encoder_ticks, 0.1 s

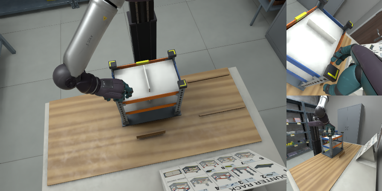R joints 16 69 -33 64 -120 -89 29, 538 -200 291, 0 2 -100, -4 100 2, 56, tips 15 11 125, 24 82 126, 6 82 126, -10 42 60, -22 41 54. Torso joints 973. Base. Camera 932 -136 992, -47 4 -88, 19 98 -5
2225,2839,1668,2780,678,1035,2378,56,15,11,125,24,82,126,6,82,126,-10,42,60,-22,41,54,973,0,0,2048

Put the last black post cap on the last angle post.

2225,2839,1668,2780,678,1034,2378,56,15,12,125,24,83,125,6,83,126,-10,39,63,-21,39,58,973,0,0,2048
